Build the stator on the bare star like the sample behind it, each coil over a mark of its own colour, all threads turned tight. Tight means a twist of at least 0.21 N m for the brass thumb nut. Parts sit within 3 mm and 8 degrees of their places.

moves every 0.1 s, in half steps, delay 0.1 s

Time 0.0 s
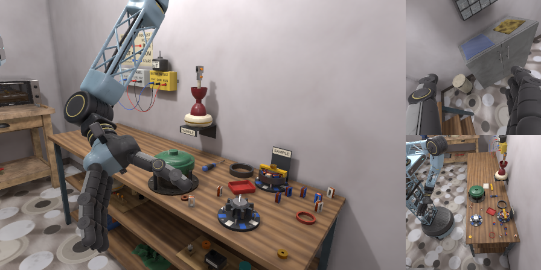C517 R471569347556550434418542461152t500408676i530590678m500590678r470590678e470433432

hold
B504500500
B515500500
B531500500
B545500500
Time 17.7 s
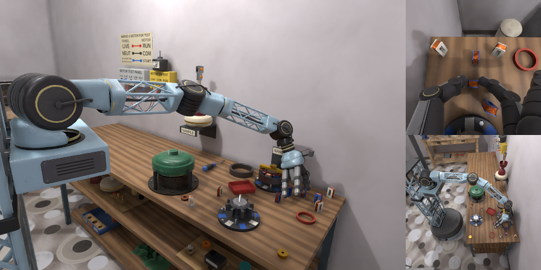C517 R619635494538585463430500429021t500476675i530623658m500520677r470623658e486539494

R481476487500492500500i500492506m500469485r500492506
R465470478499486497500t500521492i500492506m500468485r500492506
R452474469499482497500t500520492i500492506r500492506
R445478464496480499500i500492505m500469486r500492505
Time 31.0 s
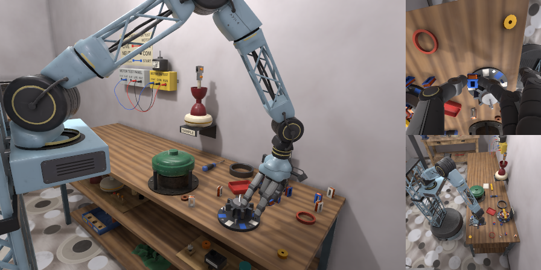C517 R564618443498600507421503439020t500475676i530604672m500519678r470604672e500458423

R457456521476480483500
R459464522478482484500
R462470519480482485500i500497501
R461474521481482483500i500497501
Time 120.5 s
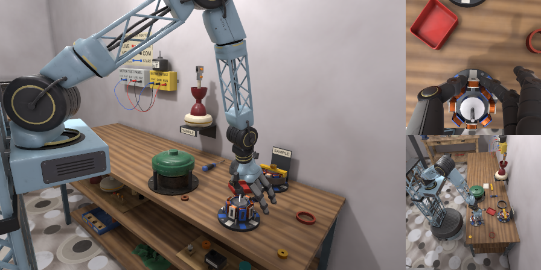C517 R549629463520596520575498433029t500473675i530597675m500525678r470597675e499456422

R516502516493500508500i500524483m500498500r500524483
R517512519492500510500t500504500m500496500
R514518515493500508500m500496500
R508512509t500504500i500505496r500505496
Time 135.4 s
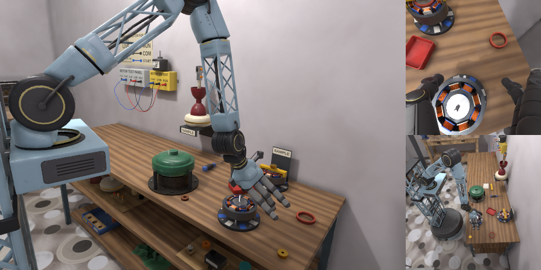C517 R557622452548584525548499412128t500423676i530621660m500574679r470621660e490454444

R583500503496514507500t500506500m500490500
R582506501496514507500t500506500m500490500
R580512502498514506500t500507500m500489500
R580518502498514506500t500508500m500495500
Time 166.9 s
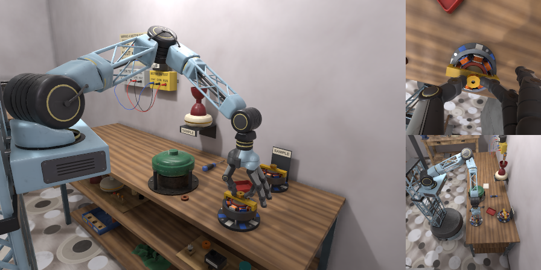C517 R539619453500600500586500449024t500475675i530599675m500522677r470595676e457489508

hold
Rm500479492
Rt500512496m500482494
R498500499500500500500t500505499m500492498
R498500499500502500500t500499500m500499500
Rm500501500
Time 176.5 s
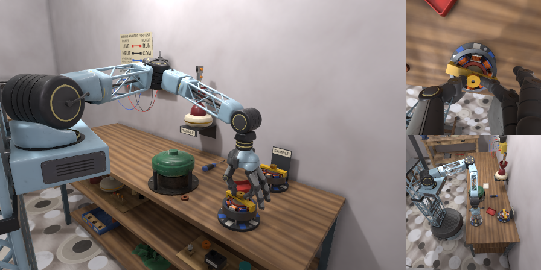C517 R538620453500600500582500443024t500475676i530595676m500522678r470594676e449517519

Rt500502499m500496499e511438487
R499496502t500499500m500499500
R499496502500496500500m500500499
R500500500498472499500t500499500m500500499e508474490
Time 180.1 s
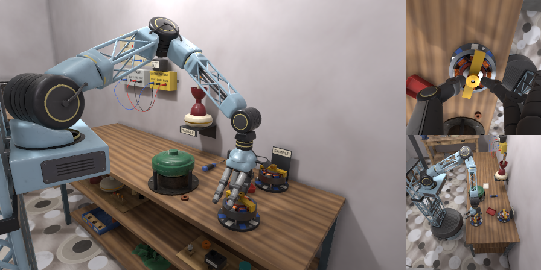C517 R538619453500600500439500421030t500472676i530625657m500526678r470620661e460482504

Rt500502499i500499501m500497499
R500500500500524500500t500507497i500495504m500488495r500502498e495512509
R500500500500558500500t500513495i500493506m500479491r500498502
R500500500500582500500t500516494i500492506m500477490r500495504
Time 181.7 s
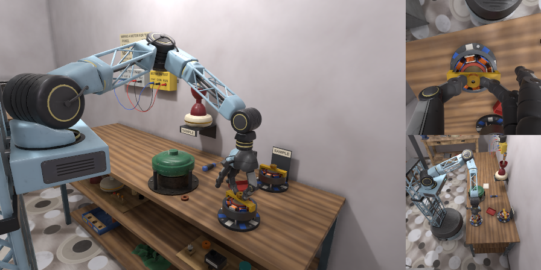C517 R538620453500600500449500586024t500475675i530598676m500522677r470603674e455494511

R500498500501586498500
R500498500501588498500
R498498499499588497500
R500498500500586500500e492518510
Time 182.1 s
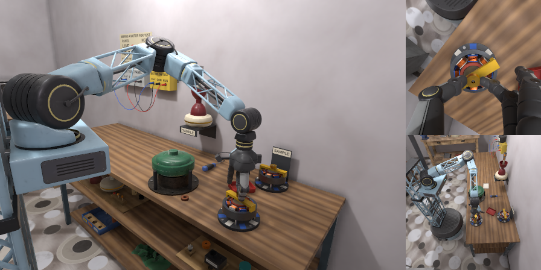C517 R538620453500600500500500600024t500475675i530598676m500522677r470603674e454498513

R500498500500586500500
R501498498500586500500
R498498499500586500500
R498498499501586498500
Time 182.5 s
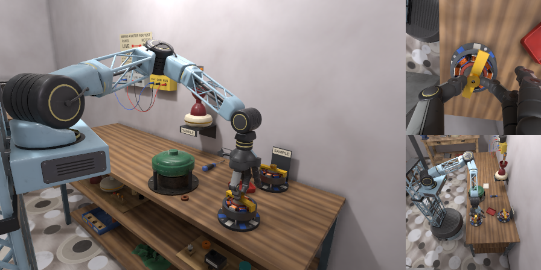C517 R538620453500600500564500577024t500475675i530598676m500522677r470603674e453501514

R498498499501588498500e494514506
R500498500500588500500
R500498500500586500500
R501498498500586500500
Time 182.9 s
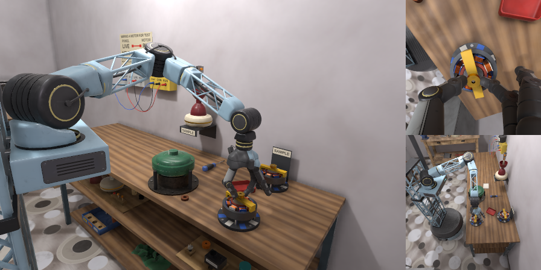C517 R538620453500600500596500526024t500475675i530598676m500522677r470603674e453503515

R498498499501588498500e497510503
R498498499500588500500
R498498499500586500500e496514505
R500498500500570500500e492528510
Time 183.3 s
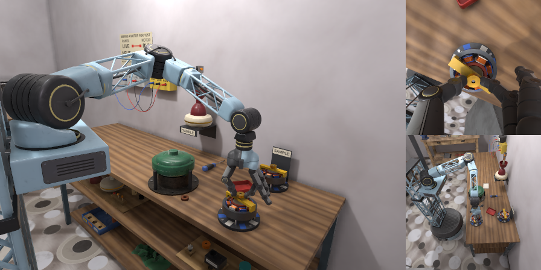C517 R538620453500600500594500466024t500475675i530598676m500523677r470603674e452505516

R498498499500540500500
hold
hold
R499498497500500500500t500512496m500480493r500505497e489552513
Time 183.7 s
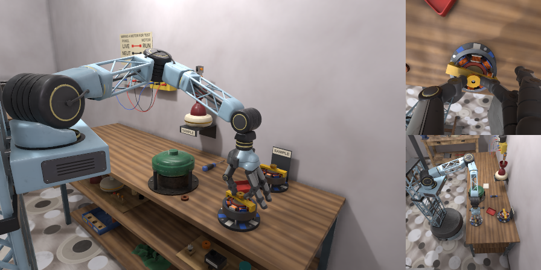C517 R538620453500600500582500443024t500475675i530598676m500522677r470603674e451509517

R499498497501502498500t500505499m500492498r500502499e474604525
R500496500501500498500t500499500m500501500r500499500e476614521
Rr500498501e489566509
R501498498502488501500
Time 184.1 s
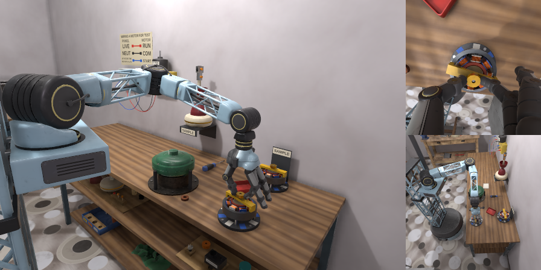C517 R538619453501600500582499443027t500474676i530598676m500525678r470603674e447524520

R500500500499458502500t500499500m500500499r500497502e503506499
R500498500499430502500t500498500i500503498m500503500r500501500
R500498500499416502500t500494500i500510494m500507500r500509495e500506500
R500498500500414500500t500494500i500515491r500514490
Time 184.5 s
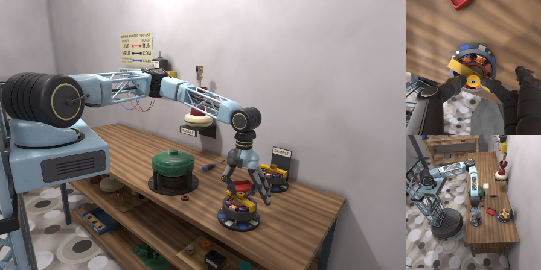C517 R538619453500600500596500473031t500472676i530599675m500526678r470603673e447527521

R500496500500414500500i500516489r500510493e497506501
R500496500499414502500t500498500i500514490m500501500r500514489
R501500498499414502500i500511491e499512502
R500502500499414502500i500508494r500508493
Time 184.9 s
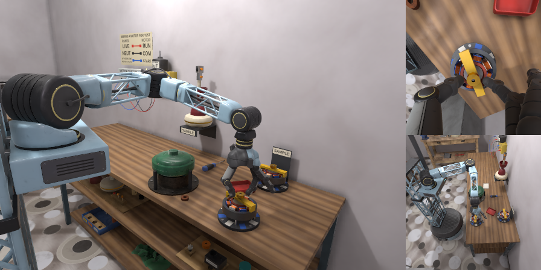C517 R538619453500600500597500525041t500467676i530616664m500531678r470616664e447527521

R500500500500414500500
R500500500500414500500r500502498e495506502
R501498498500414500500i500501499
R500500500497414501500r500501499e497512501
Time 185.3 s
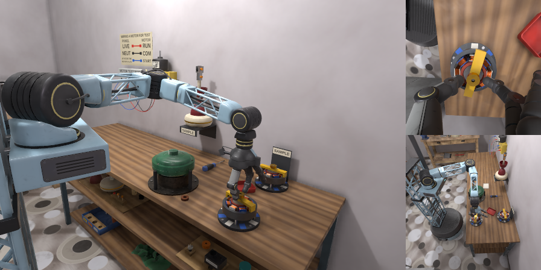C517 R538619453500600500565500576041t500467676i530624657m500531678r470624658e447529521

R500498500499414502500
R500500500499414502500e499510502
R500500500500414500500
R500502500500414500500
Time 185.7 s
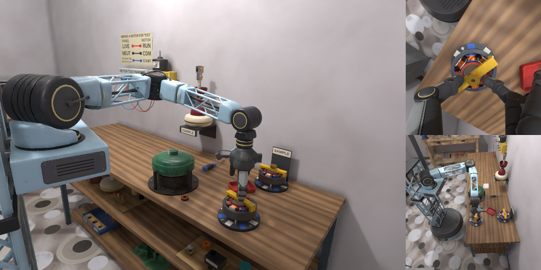C517 R538619453500600500502500600041t500467676i530625657m500531678r470625657e446530521

R500500500500414500500
R501500498499414502500e497516501
R500500500499416502500
R500500500499416502500e497516501
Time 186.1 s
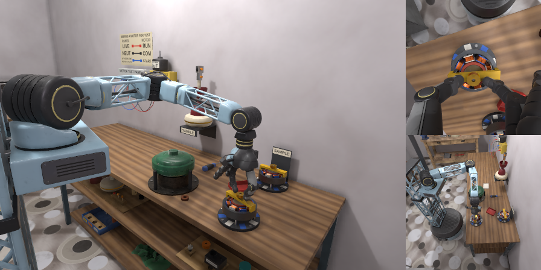C517 R538619453500600500444500583041t500467676i530625657m500531678r470625657e446531521

R500498500500414500500
R501500498500414500500e495512502
R500500500500414500500
R500500500500414500500e495514502
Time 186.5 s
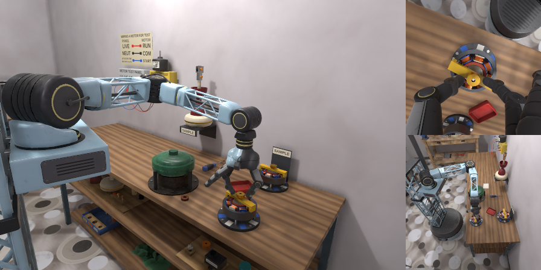C517 R538619453500600500410500543041t500467676i530625657m500531678r470625657e446533521

R500498500500414500500
R500500500497414501500e498516499
R500498500497414501500
R500502500499414502500e501514498
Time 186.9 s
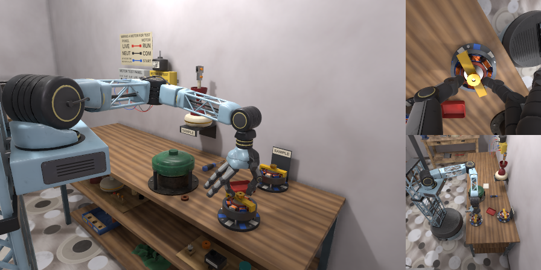C517 R538618453500600499403500476041t500467676i530625657m500531678r470625657e445536521

R500502500500416500500
R501500498500416500500e501514498
R500498500500414500500
R500498500499414502500e501516498
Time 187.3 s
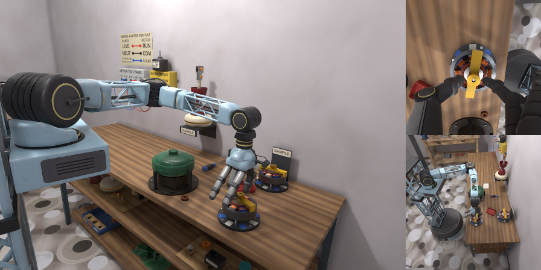C517 R538619453500600500434500425041t500467676i530625657m500531678r470625657e445538521

R500500500499414502500
R500502500500414500500
R500502500500414500500e498514499
R499502497500416500500t500501500m500499500
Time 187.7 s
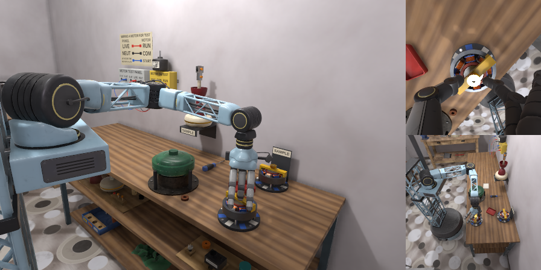C517 R538619453500600500489500401041t500467676i530625657m500531678r470625657e445540521

R500502500499416502500t500505500m500496500e498520499
R500500500499414502500m500492500
R500502500500426500500t500505500m500496500e498514499
R500500500500458500500t500504500m500496500
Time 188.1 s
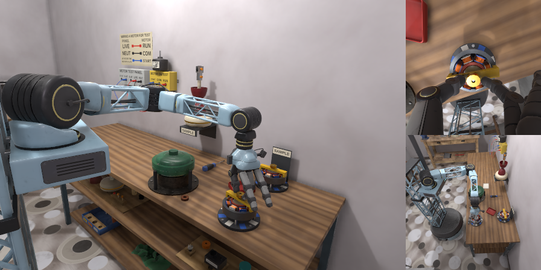C517 R538619453500600500540500409034t500470676i530625657m500527678r470625657e444544521

Rt500504500m500501500
Rt500504499i500499501m500493498r500499501
R501500498500514500500t500510496i500493506m500483494r500494505
R501500498500544500500t500515494m500474490r500493506e502492501
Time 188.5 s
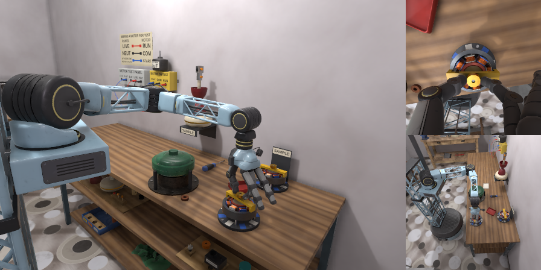C517 R538619453500600500556500417028t500474676i530624657m500525678r470624657e444545521

R500500500501572498500t500515494i500492506r500492506
R500498500501586498500t500516494i500492506m500475490r500492506e499486502
R500498500501588498500i500492506r500492506
R500498500502586501500i500492505r500492505e504488499
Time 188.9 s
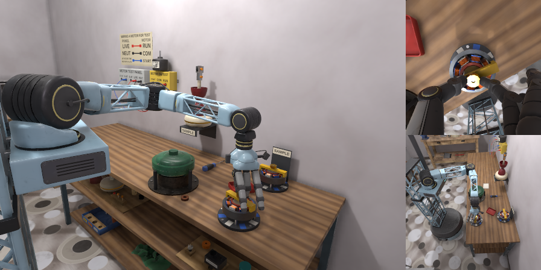C517 R538619453500600500510499401025t500475675i530614666m500523677r470614665e444543521

R500498500502586501500i500492505r500492505
R500498500500586500500i500492505r500492505e502486501
R500498500501586498500i500492505r500492505
R500498500501586498500i500492504r500492504e497490503
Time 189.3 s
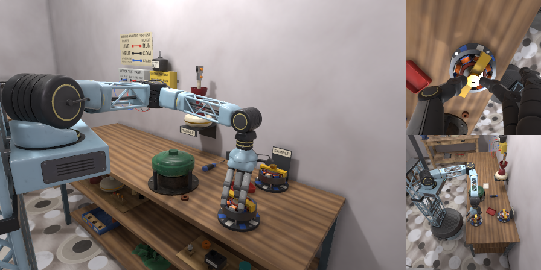C517 R538619453500600500451500413025t500475675i530604672m500523677r470604671e445540521

R500498500501588498500i500495502r500493504
R500498500500588500500i500496501r500494503e499488502
R500498500500586500500i500496501
R500498500501586498500e500490500
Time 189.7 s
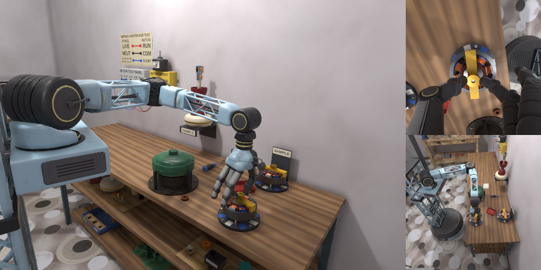C517 R538619453500600500410500457025t500475675i530597675m500523677r470596676e445537521

R500498500501586498500
R500498500501586498500e500492500
R502498501501586498500
R502498501501588498500e503492499
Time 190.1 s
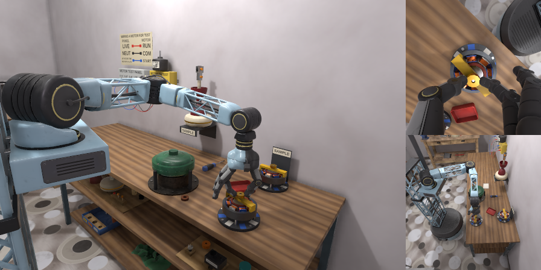C517 R538619453500600500401500516025t500475675i530594676m500523677r470595676e446535521

R502498501501588498500
R500498500500586500500e503494499
R500498500500586500500
R502498501501586498500e503492499
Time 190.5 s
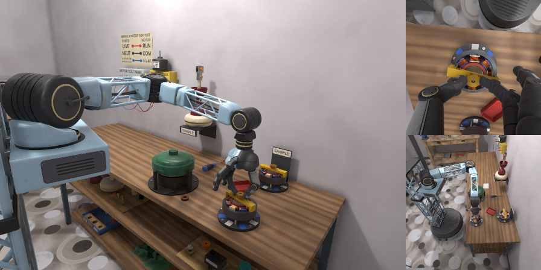C517 R538619453500600500424500565025t500475675i530594676m500523677r470595676e446533521

R500498500501586498500
R500498500501586498500e500492500
R500498500501588498500
R500498500501588498500e500496500
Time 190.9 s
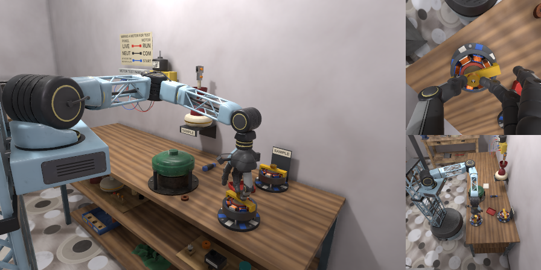C517 R538620453500600500482500598025t500475675i530594676m500523677r470595676e446531521

R500498500500586500500
R501498498500586500500e502498501
R501498498501586498500
R500498500501588498500e497494501
